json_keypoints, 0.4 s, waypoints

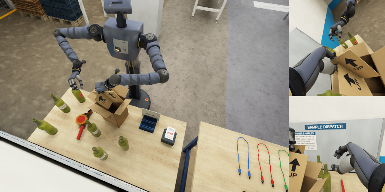R 499 -222 461, 55 61 -57, 81 -24 53, 27, tips 15 26 124, 23 67 125, 6 67 125, -10 40 66, -21 39 59. L 504 -10 495, 2 -13 -99, -6 99 -13, 0, tips 7 -48 119, 24 -55 126, 7 -59 129, -10 -43 55, -22 -42 50. Base. Camera 983 424 1320, -53 -13 -84, -26 96 1
{"right": {"points": [432.3, -295.5, 529.0, 480.0, -216.8, 448.5, 517.7, -228.0, 473.3], "thumb": [14.9, 25.7, 124.4], "index": [23.4, 67.0, 125.5], "middle": [6.3, 67.5, 125.5], "ring": [-10.2, 40.3, 65.8], "little": [-21.2, 39.2, 59.5]}, "left": {"points": [502.0, 5.1, 613.9, 503.6, -0.3, 493.6, 504.9, -20.1, 496.2], "thumb": [7.3, -48.4, 119.4], "index": [24.4, -54.9, 126.1], "middle": [6.6, -59.2, 129.3], "ring": [-9.9, -42.8, 55.4], "little": [-22.2, -42.4, 50.3]}, "base": [0.0, 0.0, 0.000]}

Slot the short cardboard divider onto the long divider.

{"right": {"points": [432.4, -295.6, 528.9, 480.1, -217.0, 448.4, 517.7, -228.1, 473.1], "thumb": [14.5, 25.5, 124.4], "index": [23.3, 67.2, 125.4], "middle": [6.2, 67.3, 125.5], "ring": [-10.2, 40.2, 65.8], "little": [-21.1, 39.2, 58.9]}, "left": {"points": [499.1, 5.0, 642.7, 500.6, -0.3, 522.4, 501.9, -20.1, 525.0], "thumb": [14.9, -56.4, 116.9], "index": [22.1, -48.1, 123.6], "middle": [6.6, -48.2, 124.3], "ring": [-10.2, -42.8, 55.9], "little": [-21.6, -41.9, 50.7]}, "base": [-0.1, 0.0, 0.001]}
